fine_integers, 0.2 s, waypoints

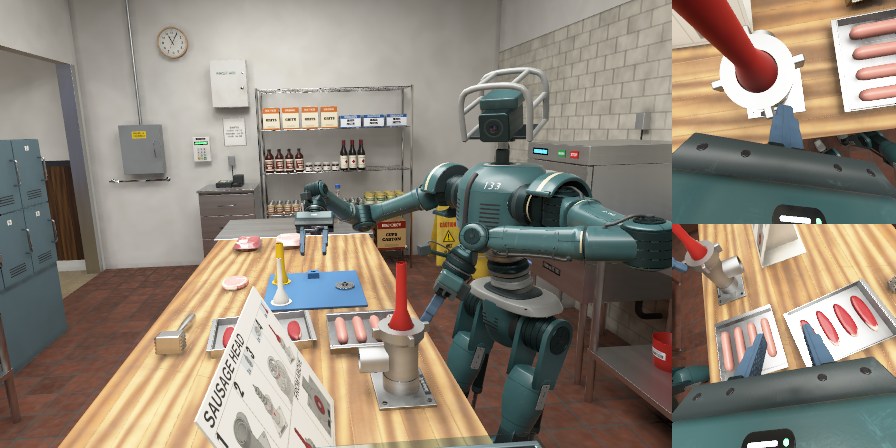R 560 -165 227, 33 63 -71, 89 -46 -1, 51. L 453 226 149, 47 -20 -86, -63 -75 -17, 0. Base. Camera 1011 989 567, -40 -89 -21, -91 42 -3
55959,-16461,22709,-22084,-13338,-9142,5079,45346,22601,14944,28126,-10960,8196,0,0,0,0

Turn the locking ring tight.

55961,-16434,22719,-22097,-13344,-9139,5079,46138,25942,14804,26860,-10010,8460,0,-1,1,0
